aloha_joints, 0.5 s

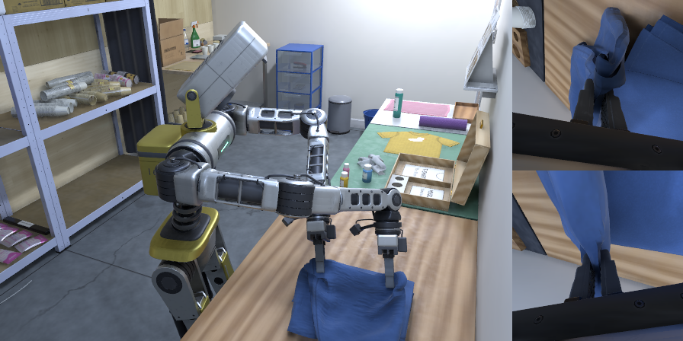R joints 90 10 -112 54 -103 90 -127, 584 -195 153, 9 -52 -85, 14 85 -51, 9. L joints 90 6 -111 93 77 -29 91, 409 -165 150, 13 -63 -76, 12 77 -62, 10. Torso joints 465. Base. Camera 445 -1101 893, -19 88 -44, 98 20 -3
[1.578, 0.101, -1.941, 1.622, 1.347, -0.514, 1.595, 0.09, 1.576, 0.176, -1.960, 0.947, -1.800, 1.579, -2.222, 0.08, 0.465, 0.000, 0.000, 0.000]

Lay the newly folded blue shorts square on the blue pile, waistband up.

[1.569, 0.197, -1.965, 1.681, 1.311, -0.479, 1.580, 0.07, 1.544, 0.083, -1.956, 0.853, -1.813, 1.554, -2.217, 0.06, 0.465, 0.000, 0.000, 0.000]
